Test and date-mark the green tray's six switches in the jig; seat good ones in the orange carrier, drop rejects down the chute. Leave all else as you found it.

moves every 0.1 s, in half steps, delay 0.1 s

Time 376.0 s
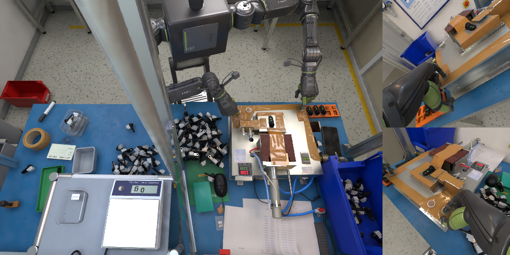C566 R550729377545583533532519407005t515532624i515561625m506544574r490540566l479538559e444693370 L627733386500598478501522598040t515491616i515415618m507457574r490460566l479461559e633679494

Ri498505501
hold
hold
hold
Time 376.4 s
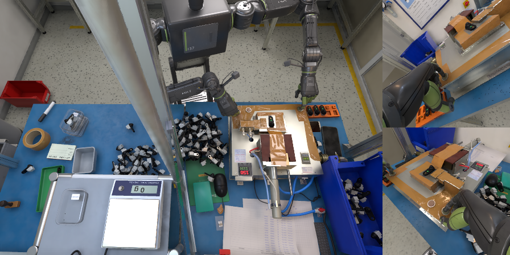C566 R550729377545583533532519407005t515532624i515561625m506544574r490540566l479538559e444693370 L627733386500598478500522598040t515491616i515415618m507457574r490460566l479461559e633679494

R497490501 L486488491
R496470500 L474466481507502499500
R495450497 L459442469509502500500
R490438497i500498499 L449424462509500500500i499501499
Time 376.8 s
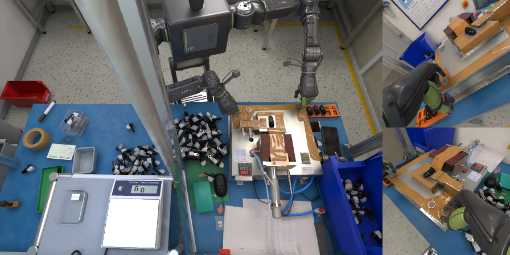C566 R550723377544583533532520407007t515532624i515565626m506544574r490540566l479538559e444690370 L622727382500598482501518598041t515491616i516413619m507457574r490460566l479461559e635679490

R487438498 L436430453510500498500i499502499
R487448498i500497499e497466496 L424450445512500499500e509482404
R491462496 L417470437513500500500e502476390
R495472497i500499500 L416480435513500500500
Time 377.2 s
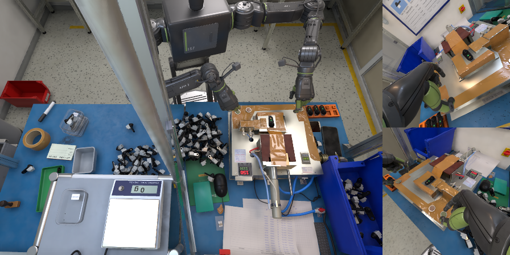C566 R548712376544584533532520407006t515532624i515562625m506544574r490540566l479538559e443683369 L607716371500600491501509600040t515491616i515415618m507457574r490460566l479461559e636675470

R496486500 L417490437513500500500
L419488438512500499500
L430496448511500501500
L446504460509500500500
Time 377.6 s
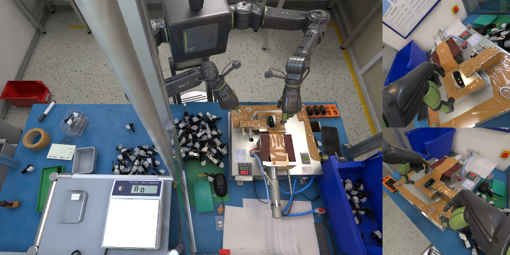C566 R547711375544583533532520407005t515532624i515562625m506544574r490540566l479538559e443682369 L590714358500600501501499600040t515491616i515415618m507457574r490460566l479461559e631671447

L468514480
L486520493e493500483
L496514500
hold
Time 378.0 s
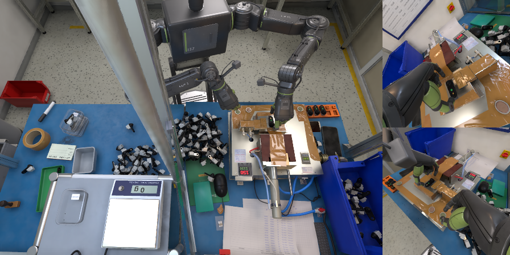C566 R547711375544583533532520407005t515532624i515562625m506544574r490540566l479538559e444682369 L586718355501600503501497600040t515491616i515415618m507457574r490460566l479461559e629671442

hold
hold
hold
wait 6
R489476499497496501500 L498508504
